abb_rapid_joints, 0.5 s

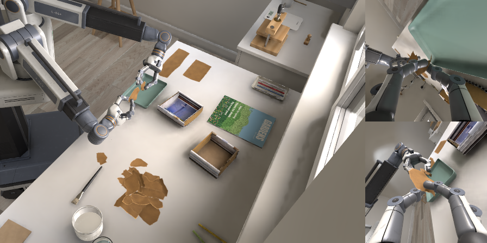R joints 56 65 42 76 -101 28, 441 -331 821, 64 76 -13, 37 -44 -82, 15, tips 0 -7 145, 12 3 141, -12 49 147. L joints -23 82 240 53 -97 -145, 531 -243 812, -50 -65 -57, 77 -4 -63, 16, tips 0 7 144, 12 -4 142, -12 -49 147. Torso joints 538. Camera 252 -1340 1881, 27 60 -75, 95 -28 12
T_ROB_R: MoveAbsJ [55.9,64.9,42.3,76.5,-101.2,28.2], vmax, fine, tool0;
T_ROB_R: g_MoveTo 15.5;
T_ROB_R: Set_thumb [0.0,-6.8,144.6];
T_ROB_R: Set_index [11.5,2.6,141.2];
T_ROB_R: Set_middle [-11.5,48.9,146.6];
T_ROB_L: MoveAbsJ [-22.7,81.6,240.5,53.4,-97.1,-145.1], vmax, fine, tool0;
T_ROB_L: g_MoveTo 16.2;
T_ROB_L: Set_thumb [0.0,6.7,144.0];
T_ROB_L: Set_index [11.5,-4.3,142.4];
T_ROB_L: Set_middle [-11.5,-48.9,146.9];
Set_torso [538.4];

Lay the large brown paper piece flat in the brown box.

T_ROB_R: MoveAbsJ [55.7,66.4,41.9,75.7,-99.7,29.5], vmax, fine, tool0;
T_ROB_R: g_MoveTo 0.8;
T_ROB_R: Set_thumb [0.0,-3.6,143.1];
T_ROB_R: Set_index [11.5,-2.2,138.8];
T_ROB_R: Set_middle [-11.5,49.3,146.6];
T_ROB_L: MoveAbsJ [-22.6,81.7,230.5,52.9,-95.0,-145.3], vmax, fine, tool0;
T_ROB_L: g_MoveTo 0.9;
T_ROB_L: Set_thumb [0.0,3.6,142.4];
T_ROB_L: Set_index [11.5,2.2,139.1];
T_ROB_L: Set_middle [-11.5,-48.8,146.9];
